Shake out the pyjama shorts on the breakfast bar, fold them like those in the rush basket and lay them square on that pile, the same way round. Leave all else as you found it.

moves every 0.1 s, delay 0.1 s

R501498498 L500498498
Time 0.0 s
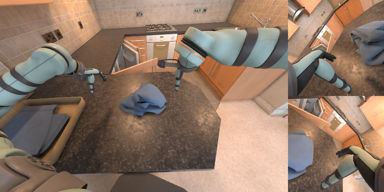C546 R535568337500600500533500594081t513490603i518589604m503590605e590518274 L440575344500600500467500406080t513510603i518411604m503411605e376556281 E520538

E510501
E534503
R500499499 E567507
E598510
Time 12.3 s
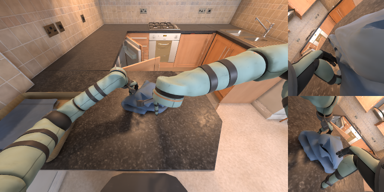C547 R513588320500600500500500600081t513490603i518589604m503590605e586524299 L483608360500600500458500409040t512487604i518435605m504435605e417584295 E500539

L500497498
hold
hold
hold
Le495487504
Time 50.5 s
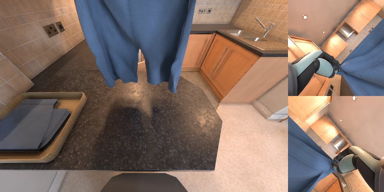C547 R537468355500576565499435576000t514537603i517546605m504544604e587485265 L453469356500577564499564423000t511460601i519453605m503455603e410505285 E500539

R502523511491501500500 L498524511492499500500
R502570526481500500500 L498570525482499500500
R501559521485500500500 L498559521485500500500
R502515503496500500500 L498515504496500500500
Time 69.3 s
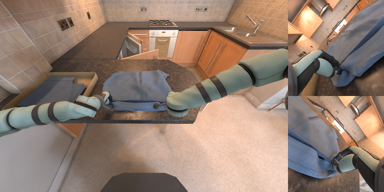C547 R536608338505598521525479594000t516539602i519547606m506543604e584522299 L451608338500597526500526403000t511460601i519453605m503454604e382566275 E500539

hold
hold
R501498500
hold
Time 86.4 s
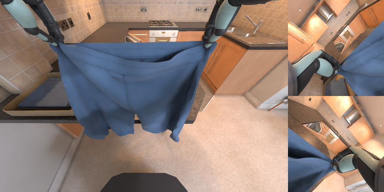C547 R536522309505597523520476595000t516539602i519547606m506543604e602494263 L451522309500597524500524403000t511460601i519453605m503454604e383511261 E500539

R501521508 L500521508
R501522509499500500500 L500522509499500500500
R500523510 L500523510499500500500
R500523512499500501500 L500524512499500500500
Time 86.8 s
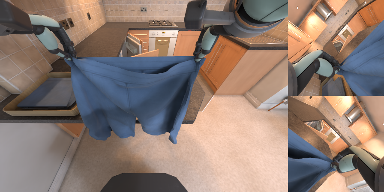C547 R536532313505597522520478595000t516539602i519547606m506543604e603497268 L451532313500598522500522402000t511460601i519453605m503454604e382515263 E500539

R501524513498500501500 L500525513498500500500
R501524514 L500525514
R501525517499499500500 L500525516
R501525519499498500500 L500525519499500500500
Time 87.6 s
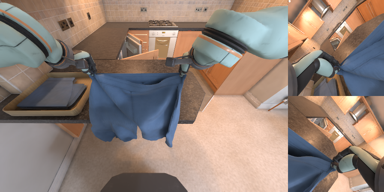C547 R536556331503598518517482597000t516539602i519547606m506543604e602508280 L451555331500598518500518402000t511460601i519453605m503454604e382527272 E500539

R501521527 L500521527
R501518527500498501500 L500519527500499500500
R501517526 L500517526
R501515526500498500500 L500516525500500500500
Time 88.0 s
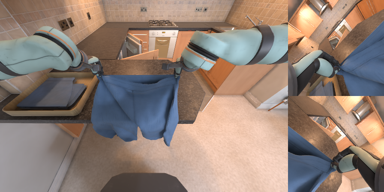C547 R536565343503599517515483597000t516539602i519547606m506543604e601514286 L451564342500599517501517401000t511460601i519453605m503454604e385534278 E500539

R501514525500498500500 L500514525499500500500
R501513525500498501500 L500513525
R501512524500498501500 L500512524
R501510523500498500500 L500510523500500500500
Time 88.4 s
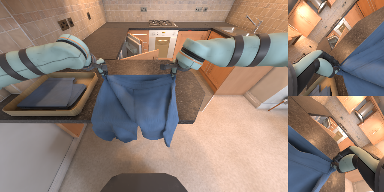C547 R536571352502599516513484598000t516539602i519547606m506543604e599518289 L451570352500599515501515401000t511460601i519453605m503454604e387538283 E500539

R501508522500498500500 L500509522
R501507521 L500509520
R501507520500499500500 L500507520
R501506520500498500500 L500506519500500500500
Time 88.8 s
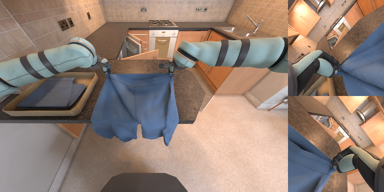C547 R536576363502599514510485598000t516539602i519547606m506543604e595524294 L451575363500599515500515401000t511460601i519453605m503454604e392543288 E500539

R501505519 L500505518
R501504518500499501500 L500505517
R501503517 L500504517500500500500
R501502516500499500500 L500503515
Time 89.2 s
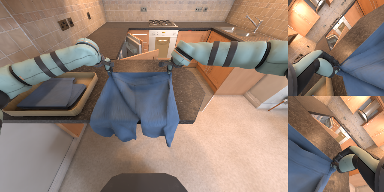C547 R536578371501599514509486599000t516539602i519547606m506543604e592527297 L451578371500599514500514401000t511460601i519453605m503454604e396546291 E500539

R501501509 L500501508
R501499503501499500500
hold
hold
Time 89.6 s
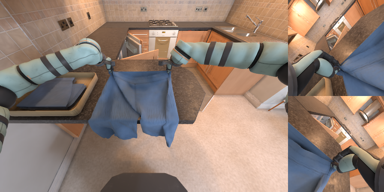C547 R535579374501599514507486599000t516539602i519547606m506543604e591528297 L451579374500599514500514401000t511460601i519453605m503454604e397547292 E500539

L500498499
hold
hold
hold
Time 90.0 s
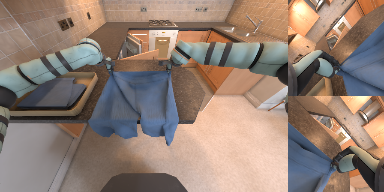C547 R536579374501599514507486599000t516539602i519547606m506543604e591528297 L451579374500599514500514401000t511460601i519453605m503454604e397547292 E500539

hold
hold
hold
hold
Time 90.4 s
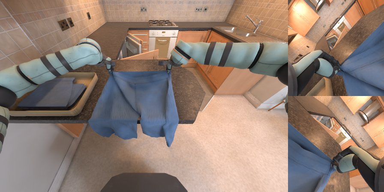C547 R536579374501599514507486599000t516539602i519547606m506543604e591528297 L451579374500599514500514401000t511460601i519453605m503454604e397547292 E500539

hold
hold
hold
hold
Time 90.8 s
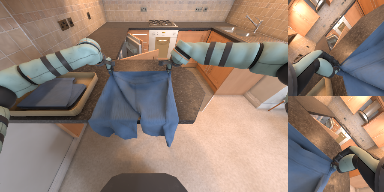C547 R536579374501599514507486599000t516539602i519547606m506543604e591528297 L451579374500599514500514401000t511460601i519453605m503454604e397547292 E500539

hold
hold
hold
hold
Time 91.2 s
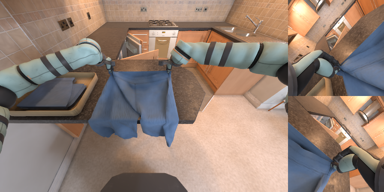C547 R536579374501599514507486599000t516539602i519547606m506543604e591528297 L451579374500599514500514401000t511460601i519453605m503454604e397547292 E500539

hold
hold
hold
hold
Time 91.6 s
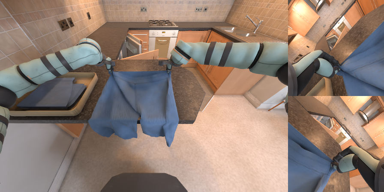C547 R536579374501599514507486599000t516539602i519547606m506543604e591528297 L451579374500599514500514401000t511460601i519453605m503454604e397547292 E500539

hold
hold
hold
hold
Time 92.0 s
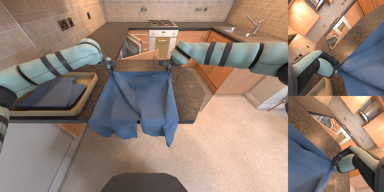C547 R536579374501599514507486599000t516539602i519547606m506543604e591528297 L451579374500599514500514401000t511460601i519453605m503454604e397547292 E500539

hold
hold
hold
hold
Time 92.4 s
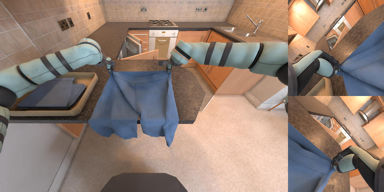C547 R536579374501599514507486599000t516539602i519547606m506543604e591528297 L451579374500599514500514401000t511460601i519453605m503454604e397547292 E500539

B501500500
B509500500
B521500499
B533500499
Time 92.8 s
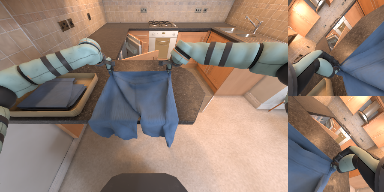C546 R536578375501599515507485599000t516539602i519547606m506543604e591529300 L451578375500599515500515401000t511460601i519453605m503454604e397547295 E500539

B543500498
B549500498
B552500498
B550500498
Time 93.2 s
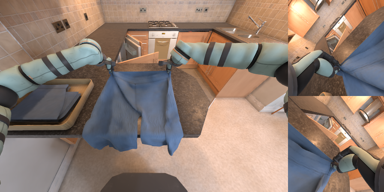C547 R536580374501599513508486599000t516539602i519547606m506543604e591528297 L451580374500599514500514401000t511460601i519453605m503454604e398547292 E500539

B545500499
B537500499
B526500499
B513500499
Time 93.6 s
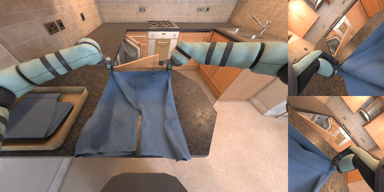C547 R536579373501599514507486599000t516539602i519547606m506543604e592528295 L451579373500599514500514401000t511460601i519453605m503454604e397546290 E500539

hold
hold
hold
hold
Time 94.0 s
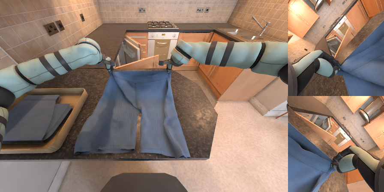C547 R536578374501599514507486599000t516539602i519547606m506543604e592528298 L451578373500599515500515401000t511460601i519453605m503454604e397547293 E500539

hold
hold
hold
hold
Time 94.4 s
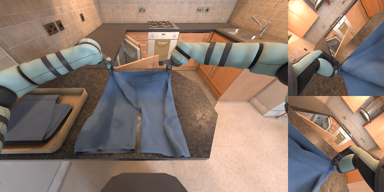C547 R536579374501599514507486599000t516539602i519547606m506543604e591528297 L451579374500599514500514401000t511460601i519453605m503454604e397547292 E500539

hold
L500497498
hold
hold
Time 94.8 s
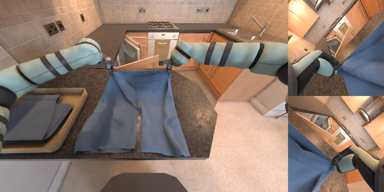C547 R536579374501599514507486599000t516539602i519547606m506543604e591528297 L451579374500599514500514401000t511460601i519453605m503454604e397547293 E500539

hold
hold
R500498498
R500499499 L500500499
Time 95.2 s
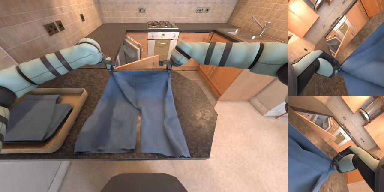C547 R535579374501599514507486599000t516539602i519547606m506543604e591528297 L451579374500599514500514401000t511460601i519453605m503454604e397547292 E500539

R500504503500499500500 L500504502
R499508506 L499507505
R499510507500498500500 L499509507499500500500
R499511508499498500500 L499511508
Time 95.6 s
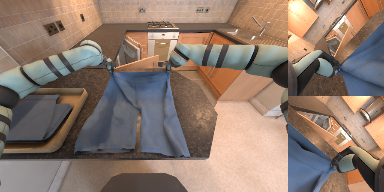C547 R535583377501599514506486599000t516539602i519547606m506543604e590531299 L451582376500599513500513401000t511460601i519453605m503454604e398549293 E500539

R499512509499498500500 L500512508
R498513509500498500500 L499513509499499500500
R498515511500498500500 L499515510
R499516512499497500500 L499517511
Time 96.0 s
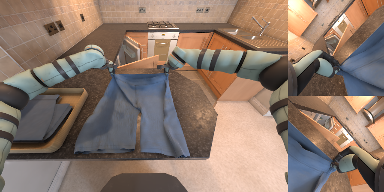C547 R534589382500599512503488599000t516539602i519547606m506543604e587535301 L450589381500599512501512401000t511460601i519453605m503454604e401552295 E500539

R500518513499497500500 L499518512499500500500
R499518513499498500500 L499518513499499500500
R499517513499498500500 L500517512499499500500
R500516513499499500500 L500516512498500501500
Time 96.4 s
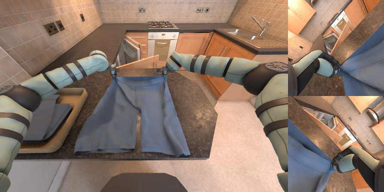C547 R533598388500600510499490600000t516539602i519547606m506543604e582542304 L450598386500600509502509400000t511460601i519453605m503454604e406557298 E500539

R501515512498500500500 L500515511498500501500
R500513510498500500500 L500513510498500500500
R500512508498500500500 L500511509498500500500
R500510508498500500500 L501510508498500500500
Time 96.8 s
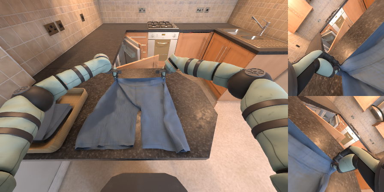C547 R534605393500600506499494600000t516539602i519547606m506543604e575548306 L450605392500600505501505400000t511460601i519453605m503454604e413560300 E500539

R500509507 L501509507
R501507505499500500500 L500506506499500500500
R501503502 L500502502
L500499499
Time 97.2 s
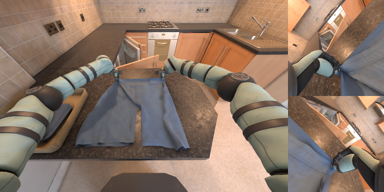C547 R534609396500600504499496600000t516539602i519547606m506543604e570551307 L450608394500600503501503400000t511460601i519453605m503454604e418561302 E500539

hold
hold
R500498499t502528482i497475486m498491495 L500499500t506474484
R500498500t500519490i498482491m498494496 Lt504484492i498516492m501505498
